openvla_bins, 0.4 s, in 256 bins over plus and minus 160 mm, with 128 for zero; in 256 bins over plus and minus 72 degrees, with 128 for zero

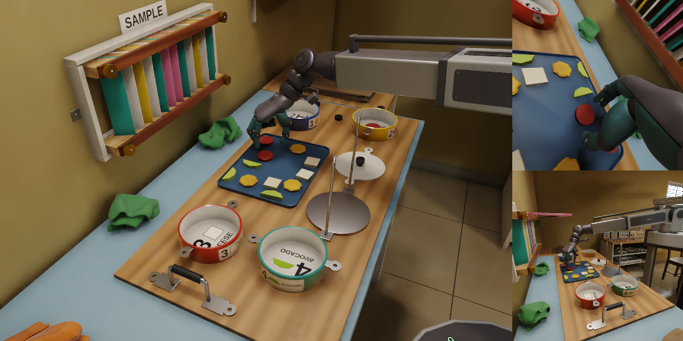R 37 -82 1097, 3 82 58, -98 13 -13, 57, tips 15 12 122, 24 84 123, 7 84 123, -9 31 78, -18 32 70. Base. Camera 640, -2 -81 -58

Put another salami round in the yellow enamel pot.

118 131 124 129 127 128 158 128 128 128 128 128 128 128 128 128 128 128 128 128 128 128 128 128 128
